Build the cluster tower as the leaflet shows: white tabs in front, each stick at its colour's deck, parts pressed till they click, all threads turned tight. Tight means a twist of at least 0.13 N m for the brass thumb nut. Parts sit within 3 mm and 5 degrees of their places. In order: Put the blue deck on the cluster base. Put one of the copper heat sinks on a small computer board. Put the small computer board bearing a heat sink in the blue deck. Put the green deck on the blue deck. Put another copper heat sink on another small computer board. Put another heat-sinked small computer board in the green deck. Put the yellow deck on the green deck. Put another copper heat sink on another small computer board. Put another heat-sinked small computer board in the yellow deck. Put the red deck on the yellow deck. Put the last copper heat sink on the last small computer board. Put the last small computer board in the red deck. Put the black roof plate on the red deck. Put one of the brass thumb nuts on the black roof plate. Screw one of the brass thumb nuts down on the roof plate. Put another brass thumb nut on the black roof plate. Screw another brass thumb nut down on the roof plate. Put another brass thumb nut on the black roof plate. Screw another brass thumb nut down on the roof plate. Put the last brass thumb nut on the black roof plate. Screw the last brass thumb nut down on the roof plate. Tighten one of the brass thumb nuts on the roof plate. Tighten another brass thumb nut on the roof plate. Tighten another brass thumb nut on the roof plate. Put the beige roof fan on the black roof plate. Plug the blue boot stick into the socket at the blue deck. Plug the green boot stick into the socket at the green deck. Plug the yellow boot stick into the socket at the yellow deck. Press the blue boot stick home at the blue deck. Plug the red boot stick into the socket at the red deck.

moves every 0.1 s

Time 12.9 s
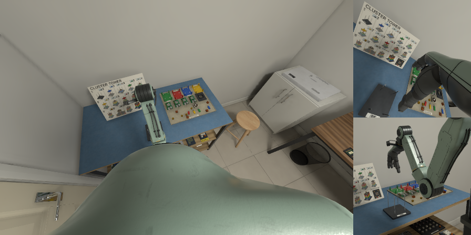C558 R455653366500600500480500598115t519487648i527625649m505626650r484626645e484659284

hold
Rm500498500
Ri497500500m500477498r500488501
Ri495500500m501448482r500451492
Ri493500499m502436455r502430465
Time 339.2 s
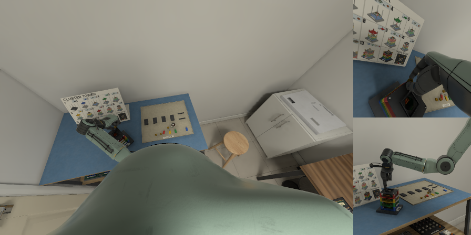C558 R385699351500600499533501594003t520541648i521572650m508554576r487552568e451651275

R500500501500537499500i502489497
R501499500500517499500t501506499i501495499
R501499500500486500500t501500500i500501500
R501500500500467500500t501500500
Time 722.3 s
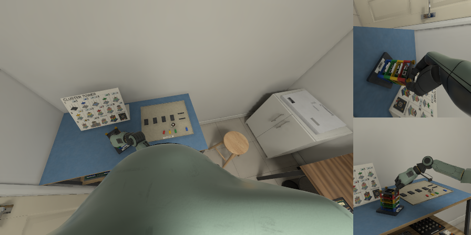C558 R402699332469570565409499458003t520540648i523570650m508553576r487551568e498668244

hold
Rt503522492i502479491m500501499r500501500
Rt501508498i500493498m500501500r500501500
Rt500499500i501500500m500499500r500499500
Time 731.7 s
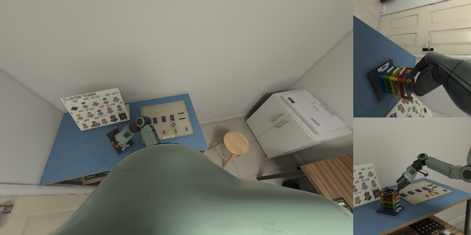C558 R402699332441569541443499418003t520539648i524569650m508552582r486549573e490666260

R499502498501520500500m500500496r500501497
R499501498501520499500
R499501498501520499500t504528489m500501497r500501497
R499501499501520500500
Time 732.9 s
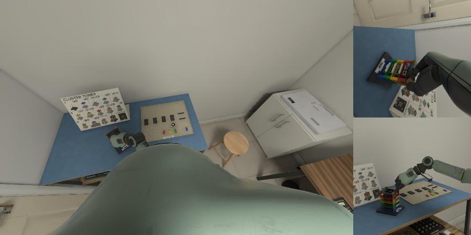C558 R402700331470569565409500458004t519540648i521570650m508554576r486552567e499668244

Rt500499500i501500500
Ri501500500
Rt500499500i501500500
Rt500499500
Rt500497500i500502499
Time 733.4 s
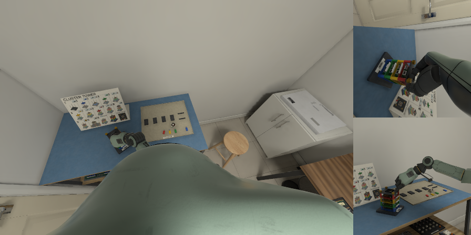C558 R402699331470569566409500458007t519537648i522572651m508554576r486552567e498668244

Rt500496500i500504499
hold
Rt500499500
Ri501502500
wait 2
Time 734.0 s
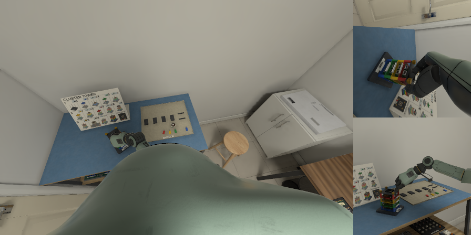C558 R402699331470569566409500458012t519534648i523576649m508554576r486552567e498668243

Ri500501501
hold
R500501500500499500500
R501501501499494500500
R501502501499488500500
R502502502500485500500
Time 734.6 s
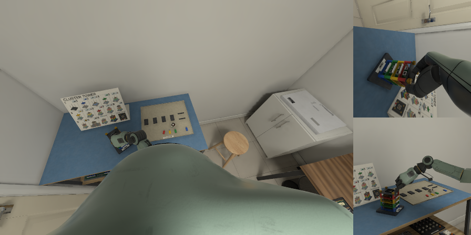C558 R402699332464569562413500450012t519534648i522576650m508554576r486552567e497668245

R502502502500484499500
R502502502500483499500
R502502502499483499500i500499500
R502502502499484499500
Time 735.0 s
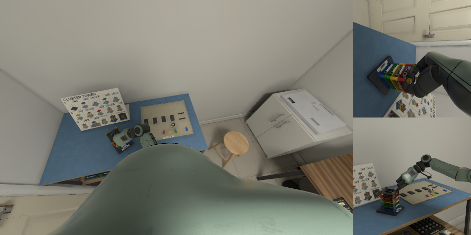C558 R402699332449569552428500430012t519534648i522576650m508554576r486552567e493667252

R502502502500484499500
R502502502500484499500
R502502502499484499500
R501501503499484499500
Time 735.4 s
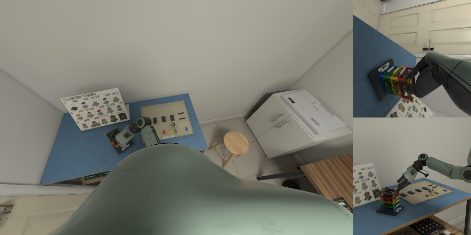C558 R402700332438569538447500415012t519534648i522575650m508554576r486552567e489666262

R501501503500486499500i501500500
R500501502500492499500
hold
Ri501499500
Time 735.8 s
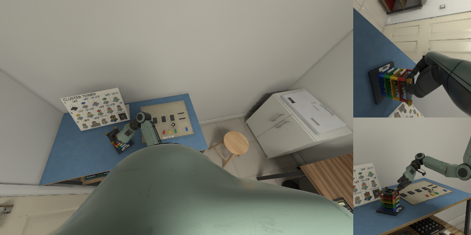C558 R402699332434569529459499409012t519534648i522576650m508554576r486552567e486665268

Rt500501500i499500500m499498514r500497513
Rt500504500i499497500
hold
R500501500500500500500t500504500i500496500
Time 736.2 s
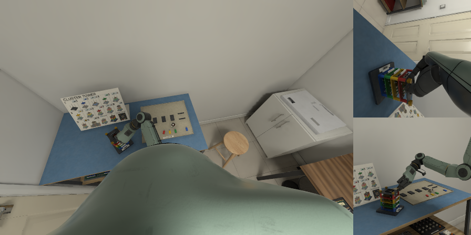C558 R402700332434570529459500409007t519537648i521574650m508552589r486548579e486665268

Rt500504500i500495500
Rt500499500
hold
Rt501511497i502489496m500500498r500500498
Rt503523493i504479492m501500496r500500496
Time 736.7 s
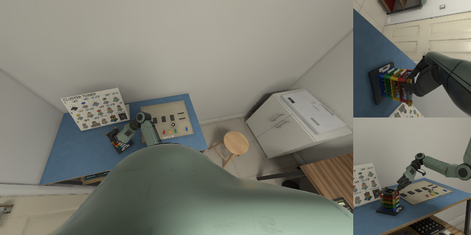C558 R402700332434569529459499409005t519537648i521571650m508552589r486549579e486665268

Rt503531489i505471487
R500501501500501500500m500500496r500500496
R499502499500508499500m500500496r500500497
R499503498500515499500i503472487m500500496r500500497
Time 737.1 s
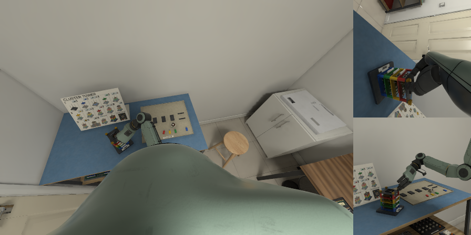C558 R402699332436569532454499411002t521540648i524570650m508552584r486549574e487665266

R498503498501518499500m500500496r500501497
R497503498501519500500
R497501499501520500500t504529488m500500496r500501497
R497501499501520500500
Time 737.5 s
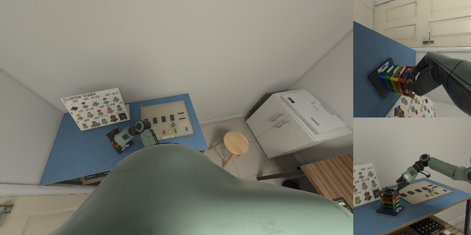C558 R402700332448570549431499427002t519540648i522569650m508552580r486550571e492667254

R497501500501520500500i505473488m500501497r500501497
R497501500501519500500
R497502500500519500500
R498502500500517500500
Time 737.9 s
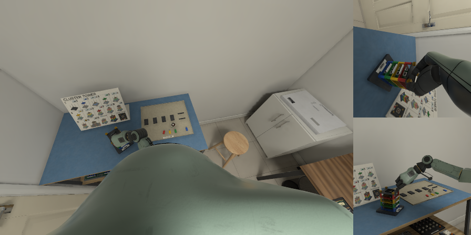C558 R402700332464570562413500450003t519540648i522569650m508553577r486551568e497668246

R498502501501510500500
Rm500501499r500501499
hold
hold
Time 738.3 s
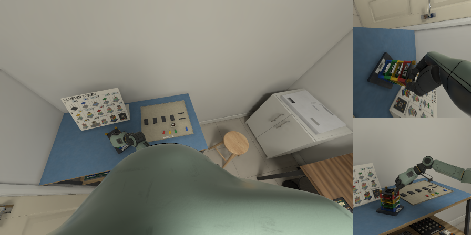C558 R402700331469570565409499458003t519540648i522569650m508554576r486552567e498668244

Rt502515495i502486495
Rt500501500i500499500m500499501r500499501
Rt500499500i500501500
hold
R500501501t500500499i500500499
Rt500499500i500501500
Rt500496500i500504500
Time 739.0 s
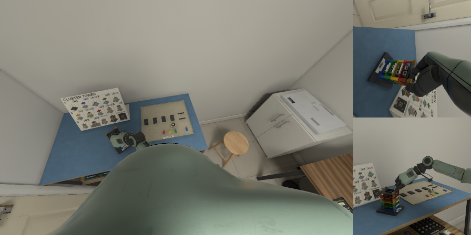C558 R402700331470570565409500458007t519537648i522572650m508553577r486551568e498668244

Ri499506500m500501504r500499505
Rt500498500i499507500m500499505r500499506
Ri499506500m500497507r500499507
Ri499504501m500498506r500499506
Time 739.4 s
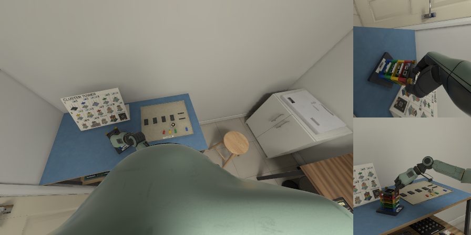C558 R402700331470570565409500458012t519534648i521578649m508552582r486549574e498668244

Rm500499505r500499505
hold
Rm500500503r500500502
Ri500499500m500501502
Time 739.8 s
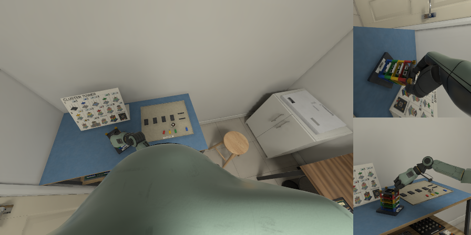C558 R402700331470570565409500458013t519534648i520581650m508551588r486548579e498668244

R501501501500496500500i500498500
R502501501500489500500m499501501
R503500501500484500500i500498500
R503500502500481500500i500498500
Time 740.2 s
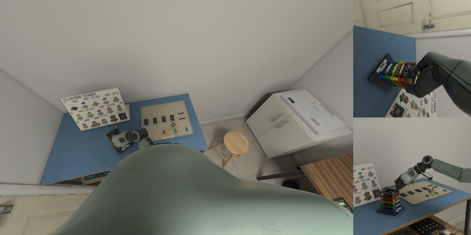C558 R402700331458569559418500442012t519534648i520579651m508552589r486549580e496668246

R502500503500480500500i500498499
R502500503500481500500
R502500503500481499500i500499500
R501500503500481499500
